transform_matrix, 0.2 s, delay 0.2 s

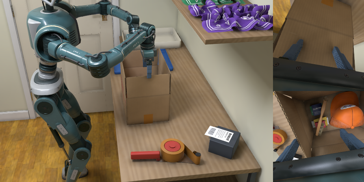R 490 -289 1083, 0 0 -100, -1 100 0, 110. L 483 -18 1042, 5 -64 -76, 100 8 -1, 80. Base. Camera 260 -1674 1828, 11 84 -53, 99 -14 -1
right matrix: -1.000 -0.011 -0.001 0.490 -0.011 1.000 0.001 -0.289 0.001 0.001 -1.000 1.083; gripper: 0.110
left matrix: -0.070 0.996 0.046 0.483 0.760 0.083 -0.645 -0.018 -0.646 -0.010 -0.763 1.042; gripper: 0.080
base: 0.000 0.000 0.000

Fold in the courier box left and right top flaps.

right matrix: -1.000 -0.012 0.000 0.491 -0.012 1.000 0.003 -0.246 0.000 0.003 -1.000 1.067
left matrix: -0.082 0.996 0.045 0.483 0.761 0.092 -0.642 -0.054 -0.644 -0.018 -0.765 1.027
